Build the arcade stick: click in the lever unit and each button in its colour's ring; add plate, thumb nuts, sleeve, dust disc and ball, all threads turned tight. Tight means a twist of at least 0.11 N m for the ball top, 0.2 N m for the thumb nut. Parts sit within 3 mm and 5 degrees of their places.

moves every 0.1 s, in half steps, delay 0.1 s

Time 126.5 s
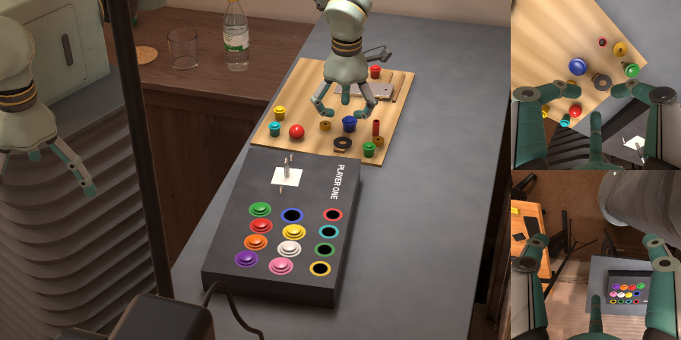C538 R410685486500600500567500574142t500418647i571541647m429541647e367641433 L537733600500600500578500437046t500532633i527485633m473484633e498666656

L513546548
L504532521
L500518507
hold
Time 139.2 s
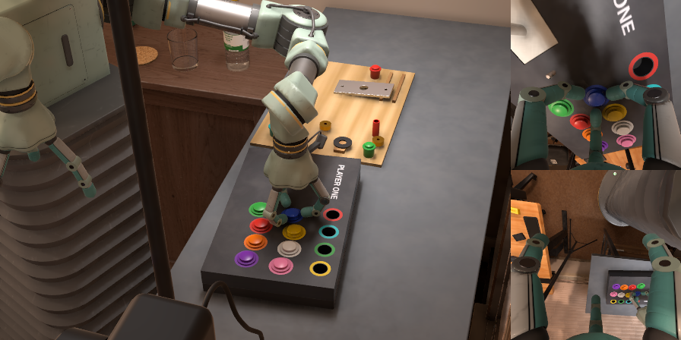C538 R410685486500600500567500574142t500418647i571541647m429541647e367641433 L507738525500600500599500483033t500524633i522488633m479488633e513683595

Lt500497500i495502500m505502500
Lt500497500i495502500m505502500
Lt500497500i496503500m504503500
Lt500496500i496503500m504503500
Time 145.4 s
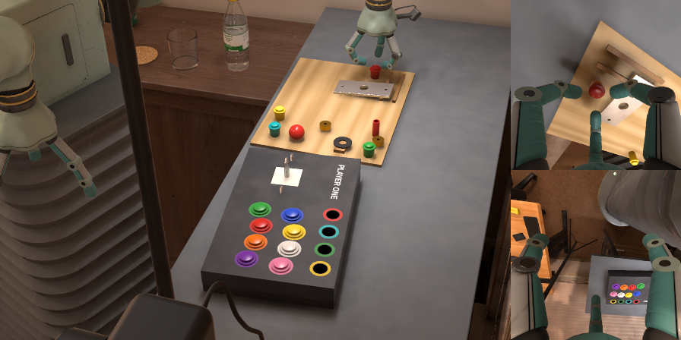C538 R410685486500600500567500574142t500418647i571541647m429541647e367641433 L561741662500600500565500424044t500530633i526485633m474485633e492663663

L499526504t500494500i496503500m504503500
L499536504t500496500i495503500m504503500
L499536502t500497500i495502500m504502500
L497526500t500497500i495502500m504502500
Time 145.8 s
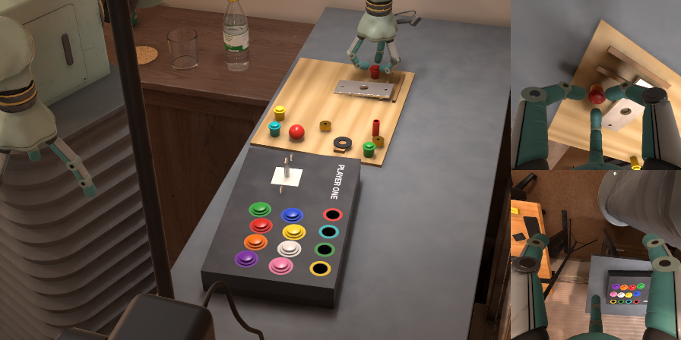C538 R410685486500600500567500574142t500418647i571541647m429541647e367641433 L561746663500600500565500424031t500523633i521488633m479488633e493665662

L496516499t500497500i495502500m504502500
Lt500497500i496503500m504502500
Lt500496500i495503500m504503500
L497484498t500500499i498501499m502501499
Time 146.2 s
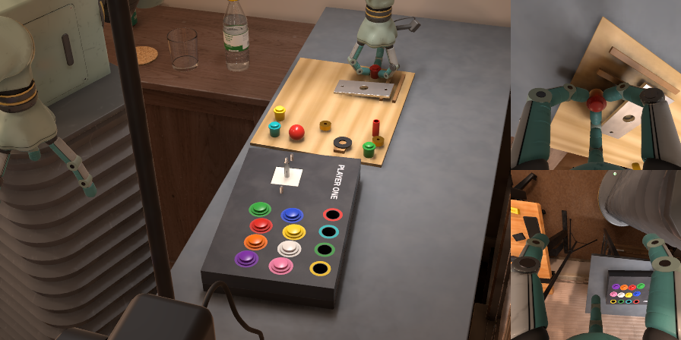C538 R410685486500600500567500574142t500418647i571541647m429541647e367641433 L561749663500600500565500424023t500520633i516491633m483490633e494666661

L496466492t500498497i495503496m505503496
L488446463t500495496i493504494m508504494
L478434430i493504494
L469436396t500494498i492504496m508504496
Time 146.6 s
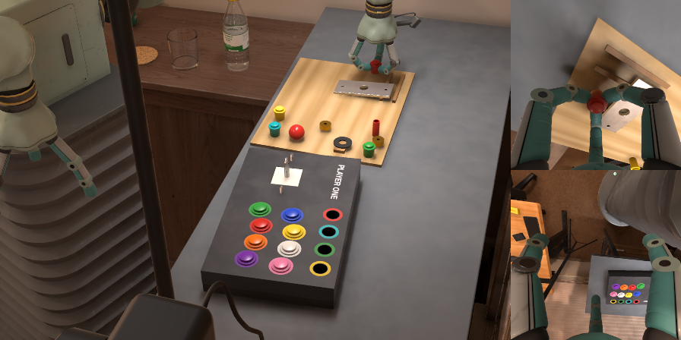C538 R410685486500600500567500574142t500418647i571541647m429541647e367641433 L561745661500600500565500424019t500519631i514492632m485492631e493665663

L464444376
L462458365
L462468360t500495497m507505496
L461476357i493505495
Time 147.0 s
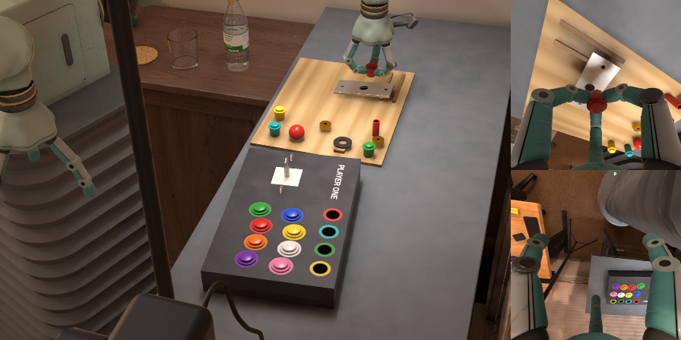C538 R410685486500600500567500574142t500418647i571541647m429541647e367641433 L555736641500600500565500424018t500518632i514492632m485491632e490661666

L460480356
L458482357
L458484357
L458486357e545518444
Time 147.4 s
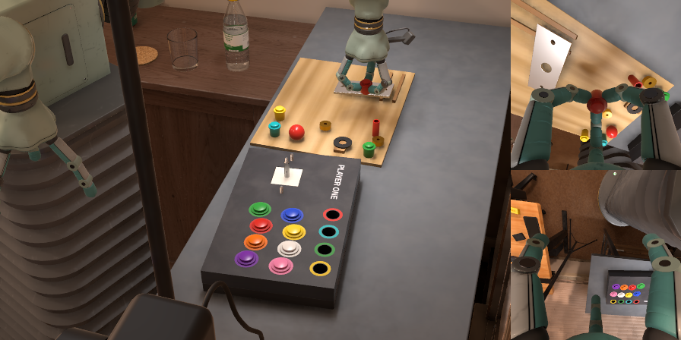C538 R410685486500600500567500574142t500418647i571541647m429541647e367641433 L550733618500600500565500424018t500518632i514492632m485492632e493663662

L460490356
L460492356
L460492356
L458492357
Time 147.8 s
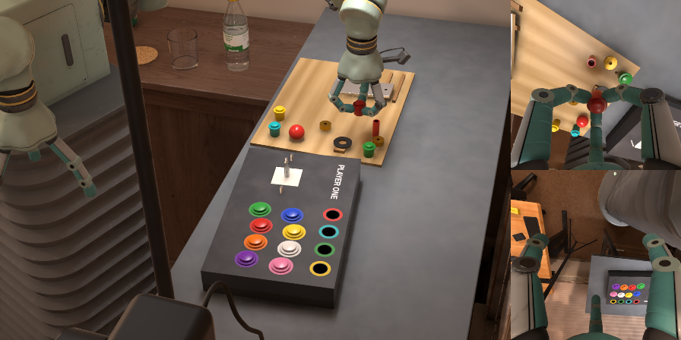C538 R410685486500600500567500574142t500418647i571541647m429541647e367641433 L544732595500600500565500424018t500518632i514492632m485492632e500666653

L458492357
L460494358
L460494356
L460496356
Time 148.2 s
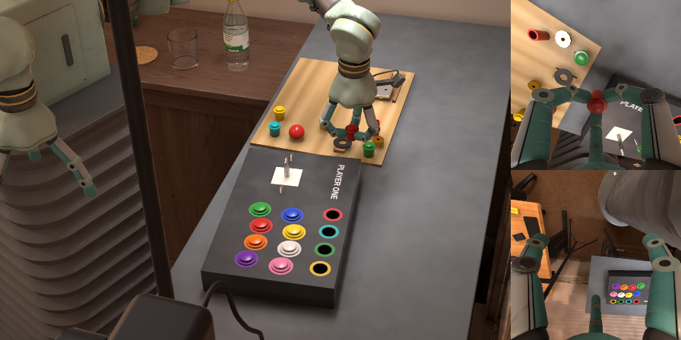C538 R410685486500600500567500574142t500418647i571541647m429541647e367641433 L538731573500600500565500424018t500518632i514492632m485492632e508669639

L460496356
L458496357
L458498357
L460500358
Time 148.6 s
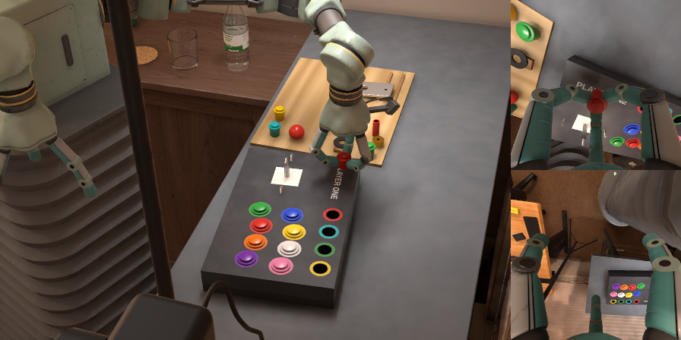C538 R410685486500600500567500574142t500418647i571541647m429541647e367641433 L532731550500600500565500424018t500518632i514492632m485492632e513673621

L462502362
L468508387
L475514418
L485518453
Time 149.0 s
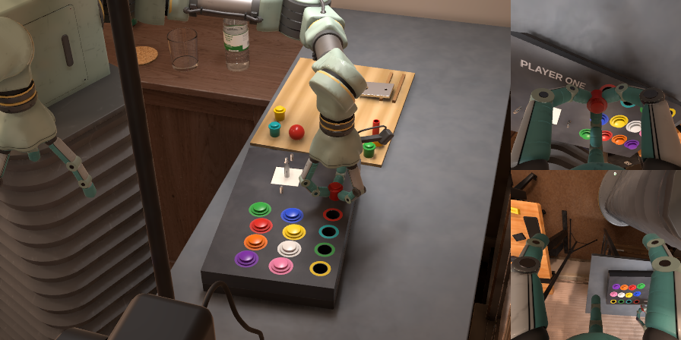C538 R410685486500600500567500574142t500418647i571541647m429541647e367641433 L526732529500600500565500424018t500518632i514492632m485492632e515674600

L491518478
L496514495
hold
hold
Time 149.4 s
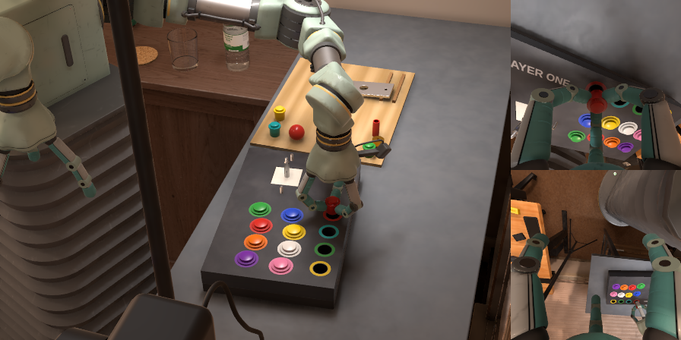C538 R409685486500600500567500574142t500418647i571541647m429541647e367641433 L525735524500600500565500424018t500518632i514492632m485492632e514676595

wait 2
L499502502t500497499i496503498m504503498
L499506504t500499500i499500500m501500500
L499516504t500501500i501499500m499499500
L499520504t500503500i502499500m498499500
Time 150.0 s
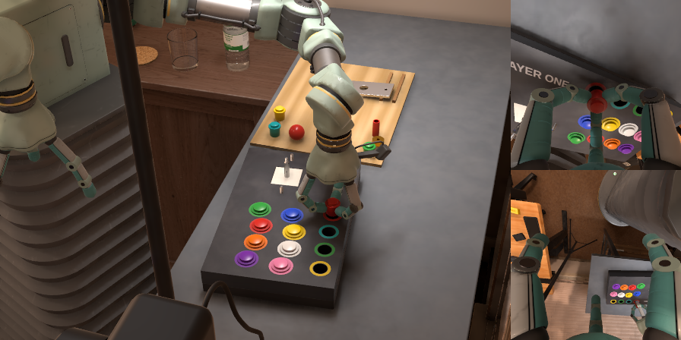C538 R410685486500600500567500574142t500418647i571541647m429541647e367641433 L525736524500600500565500424019t500519632i514492632m485492632e514677595

L499516502t500504499i503499499m497499499
Li503499499m497499499
Li504498500m497498500
Lt500501501
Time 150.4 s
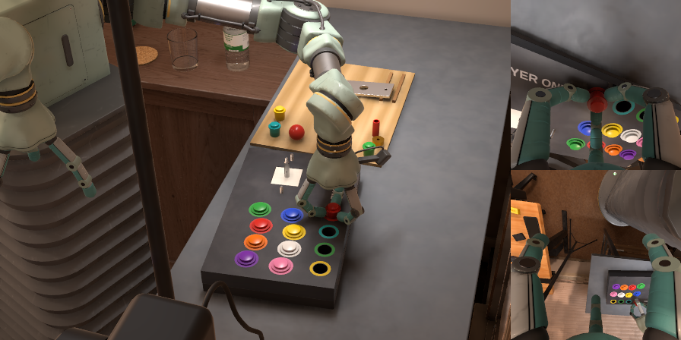C538 R410685486500600500567500574142t500418647i571541647m429541647e367641433 L525739525500600500565500424026t500523632i517491632m482490632e514679595

hold
Li501499501m499499501
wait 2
L499486502t500494500i496502500m504502500
L497476500
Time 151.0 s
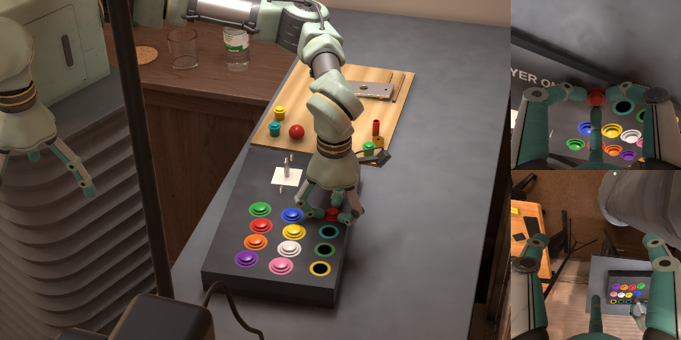C538 R410685486500600500567500574142t500418647i571541647m429541647e367641433 L525739525500600500565500424030t500524633i520489633m480489633e514679595

L497474500i496503500m504502500
Lt500496500i496503500m504502500
Lt500497500i496502500m504502500
Lt500496500i495502500m504502500
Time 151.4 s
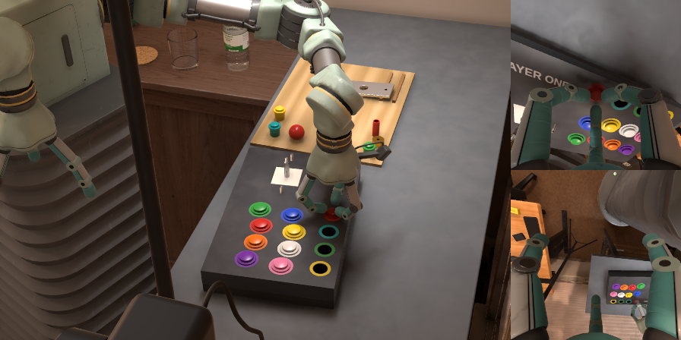C538 R410685486500600500567500574142t500418647i571541647m429541647e367641433 L525736525500600500565500424018t500517633i515492633m485491633e514677595

L499496502t500496500i495502500m504503500
Lt500496500i496503500m504503500
L499498502t500496500i496503500m504503500
L499502502t500495500i496503500m505502500
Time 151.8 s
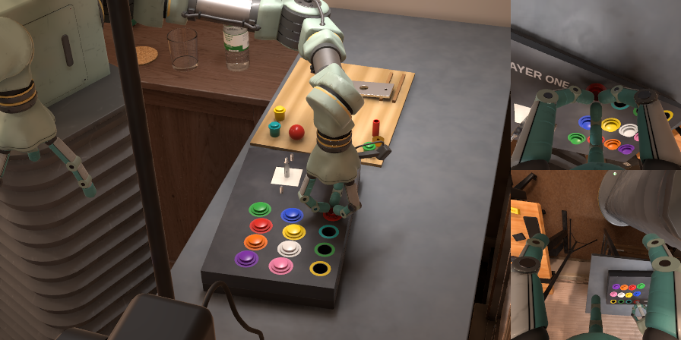C538 R410685486500600500567500574142t500418647i571541647m429541647e367641433 L525736525500600500565500424009t500513633i510494633m489494633e514677595

L499510502t500495500i495502500m505502500
L497520500t500495500i495502500m505502500
L497528500t500498498i496502497m503502497
L496538502t500489491i485509487m514509487
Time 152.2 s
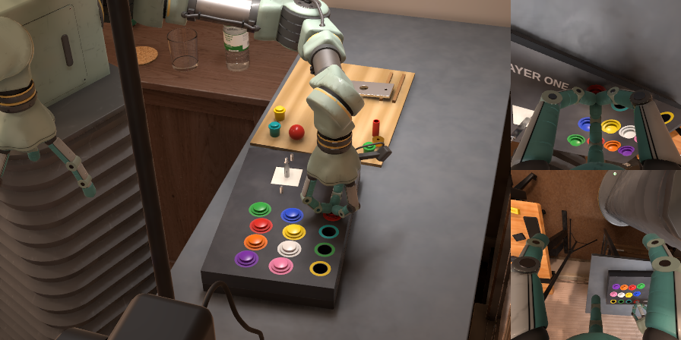C538 R409685486500600500567500574142t500418647i571541647m429541647e367641433 L525737525500600500565500424000t500508633i507496633m493495633e514677595

L496540502t500482484i476514475m523514475
Lt500477481i472516468m528516469
Lt500479484i473515472m526515472
Lt500480484
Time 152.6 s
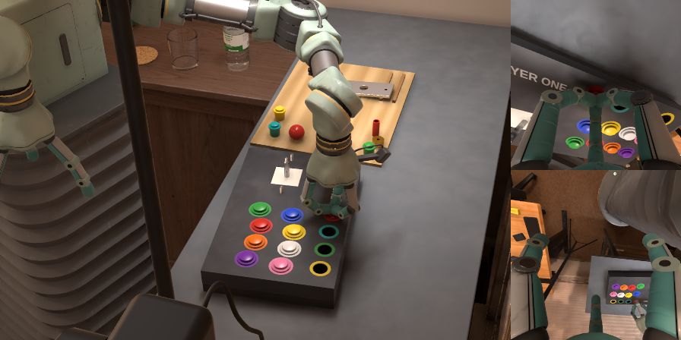C538 R409685486500600500567500574142t500418647i571541647m429541647e367641433 L525738524501600499565498424000t500506630i506497630m494496630e514678594

hold
L496532505
L496520505t500484486i476514476m523514476
L496498505t500499497i492505491m508505491
L496478505t500516503i512493501m487494501
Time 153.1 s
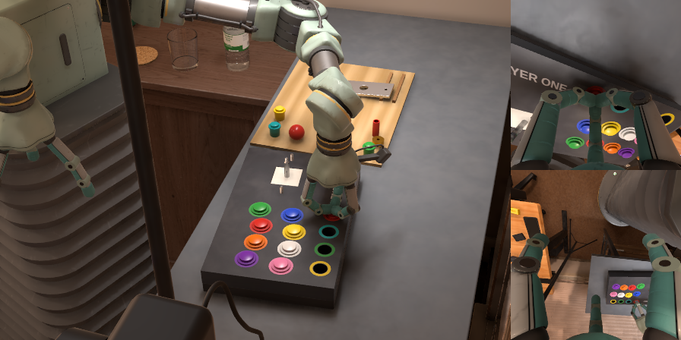C538 R409685486500600500567500574142t500418647i571541647m429541647e367641433 L525738524501600499565499424000t500505630i506497630m494496630e514678594

L496464505t500524503i520488502m480489502
L491440518500502500500i519488504m481489503
L483422542500506500500
L471420574500512500500
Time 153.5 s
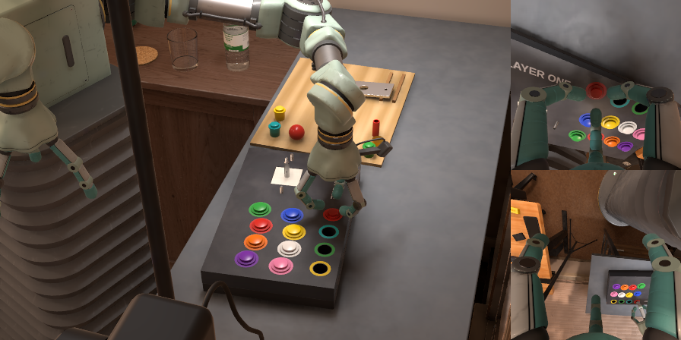C538 R410685485500600500567500574142t500418647i571541647m429541647e367641433 L525733525500600500564500423038t500528633i523487632m477487632e515676595

L466436603500516500500
L462464622500518500500
L459488632500520500500
L457504636500520500500
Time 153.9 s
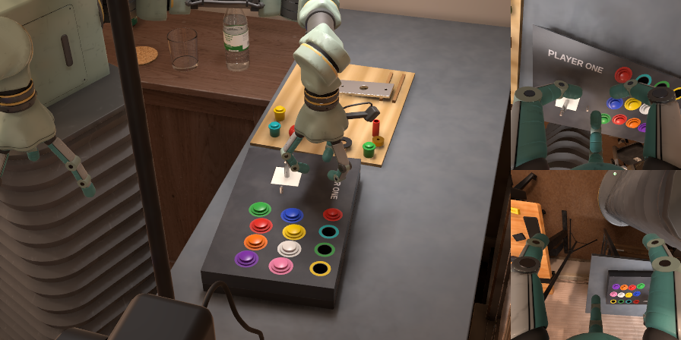C538 R409685486500600500567500574142t500418647i571541647m429541647e367641433 L520724541501600500558499418043t500530633i526485633m474485633e515669609

L454514636502520501500
L454520636502520501500
L453524633502520501500
L455528634502520501500
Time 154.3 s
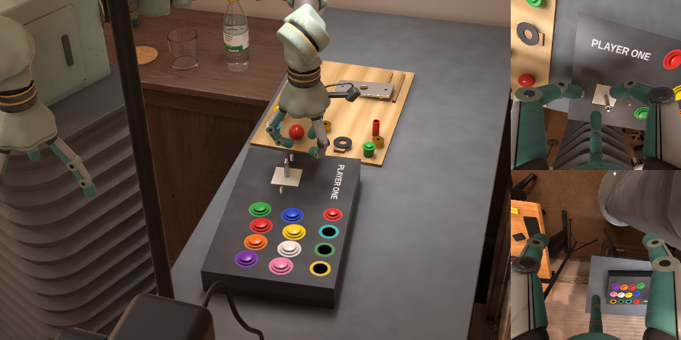C538 R410685486500600500567500574142t500418647i571541647m429541647e367641433 L513726562501600500548500412043t500530633i526485633m474485633e511669630

L456530633500520500500
L456532633500520500500
L455534632500520500500
L456536630502520501500
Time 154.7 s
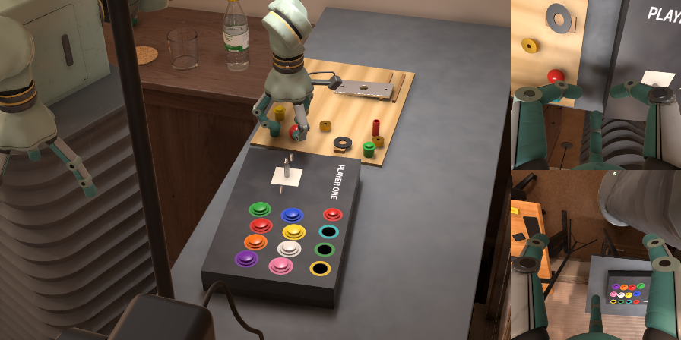C538 R410685486500600500567500574142t500418647i571541647m429541647e367641433 L507731584501600500538499408043t500530633i526485633m474485633e501666651

L457538626502520501500
L464538606500516500500
L472536576500512500500
L482528544
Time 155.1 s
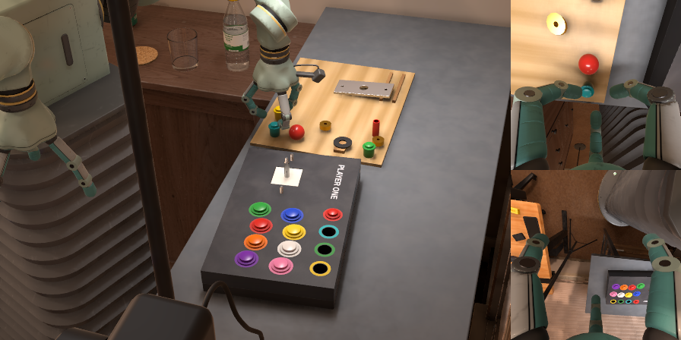C538 R410685486500600500567500574142t500418647i571541647m429541647e367641433 L501738603500600500529500404043t500530633i526485633m474485633e488660668

L490518520
L496508505500502500500
L499502502
hold
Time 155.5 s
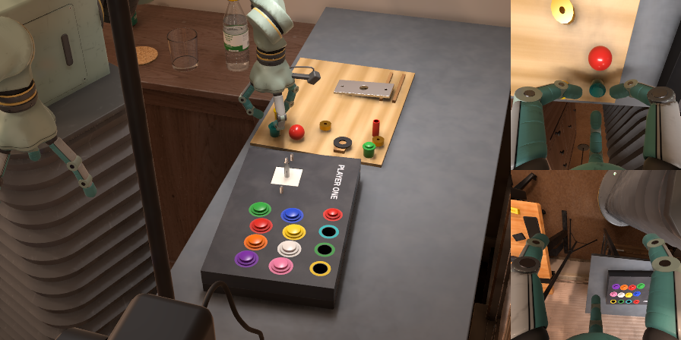C538 R410685486500600500567500574142t500418647i571541647m429541647e367641433 L499741606500600500526500404043t500530633i526485633m474485633e484658671

L497498500
hold
hold
hold
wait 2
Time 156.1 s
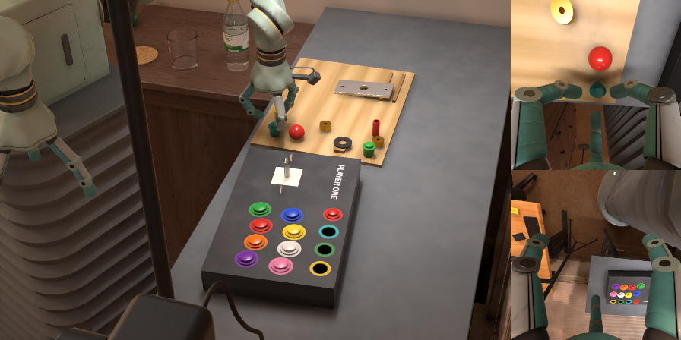C538 R410685486500600500567500574142t500418647i571541647m429541647e367641433 L500741607500600500526500403043t500530633i526485633m474485633e484658671

L497498498
hold
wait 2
L497522498t500494500i496502500m504502500
L498546496t500493500i496503500
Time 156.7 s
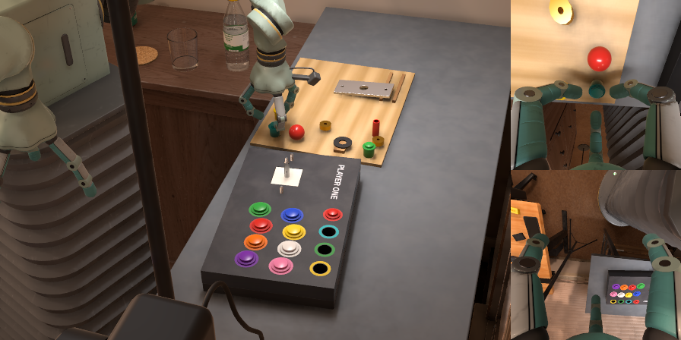C538 R410685486500600500567500574142t500418647i571541647m429541647e367641433 L499742606500600500526500403043t500530633i526485633m474485633e485658671

L500550497i496503500m504502500
L500534497t500496500i496503500m504503500
Li496502500m504503500
Lt500497500i495502500m504503500
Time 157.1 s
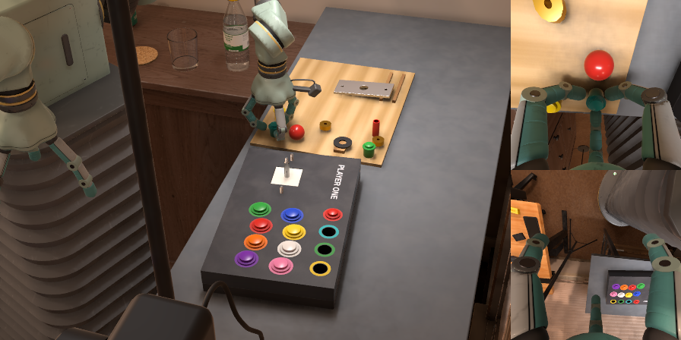C538 R410685486500600500567500574142t500418647i571541647m429541647e367641433 L500749606500600500526500403031t500522633i521488633m479488633e487660669

Lt500497500i495502500m504502500
L497494500t500497500i496503500m504502500
L498480499t500496500i496503500m504502500
L499462494t500496500i498501500m505502500
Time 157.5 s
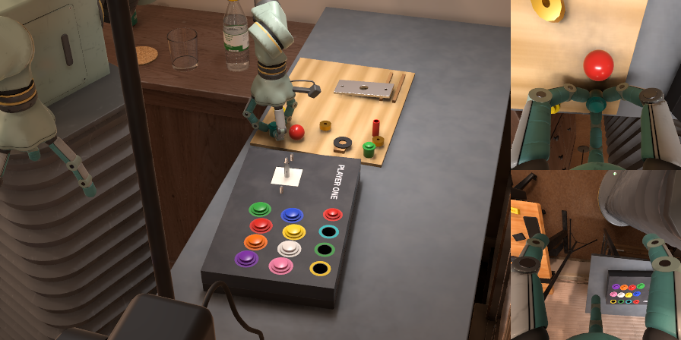C538 R410685486500600500567500574142t500418647i571541647m429541647e367641433 L500749606500600500526500403022t500519633i516491633m484491633e487661669

L503430480500502500500t500499498i497501498m502501498
L507406458t500497496i494504495m505503495
L515396428500506500500t500495495i490506493m508506493
L520404402500508500500i491505494
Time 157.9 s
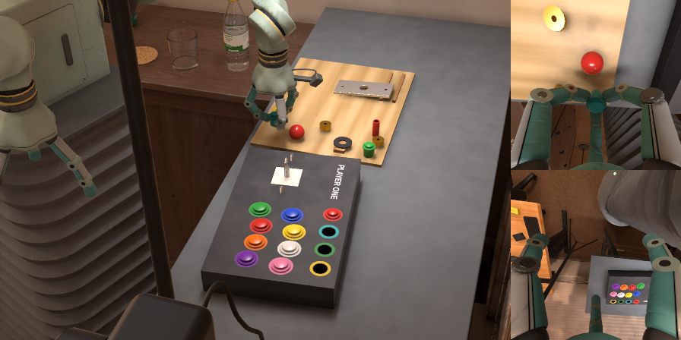C538 R410685486500600500567500574142t500418647i571541647m429541647e367641433 L501738602500600500526500403019t500518632i515492632m485491632e487660669

L526420381500510500500m508504496
L530436369500510500500
L532450363500512500500t500495498e588530369
L530460359500512500500e582520354
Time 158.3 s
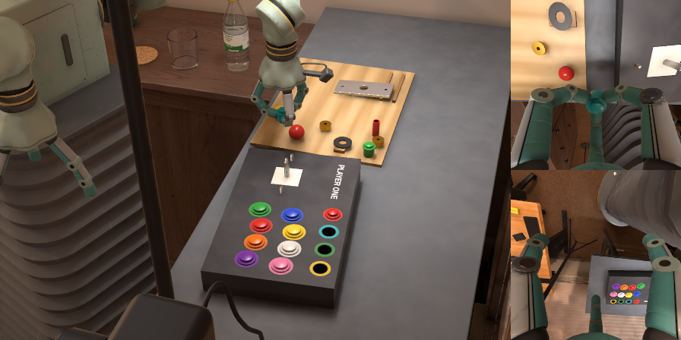C538 R410685486500600500567500574142t500418647i571541647m429541647e367641433 L505726584500600500520500402018t500518631i514492632m485492632e498665657

L531468358500512500500
L532474356500512500500
L532480356500512500500
L532484356500512500500
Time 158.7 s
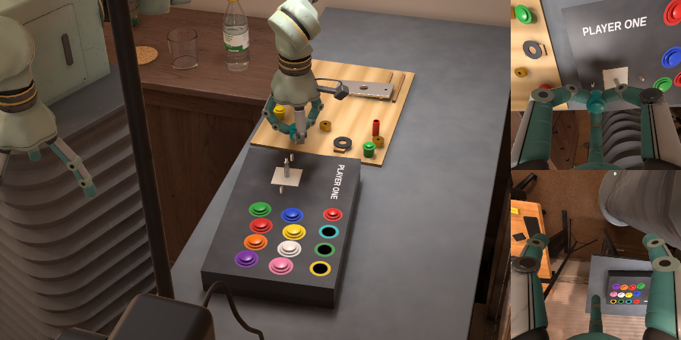C538 R410685486500600500567500574142t500418647i571541647m429541647e367641433 L511721561499600500514500401018t500518632i514492632m485492632e510667634

L532490356498512499500
L532494356498512499500
L532504356500512497500
L533514359500512497500
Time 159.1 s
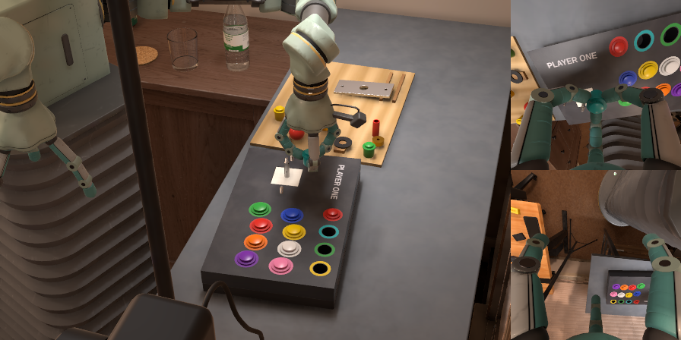C538 R410685486500600500567500574142t500418647i571541647m429541647e367641433 L516720538499600500507500400018t500518632i514492632m485492632e515668611

L530538369500510497500
L525558385498508499500
L516568419498506499500
L510564455
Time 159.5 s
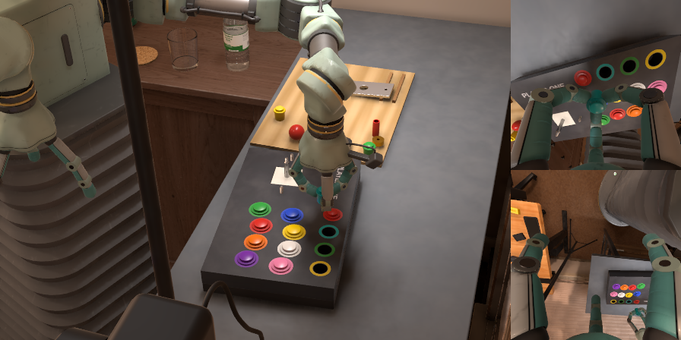C538 R410685486500600500567500574142t500418647i571541647m429541647e367641433 L521726517500600501502501400018t500518632i514492632m485492632e515669590

L503550482
L500534497
L499520502
hold
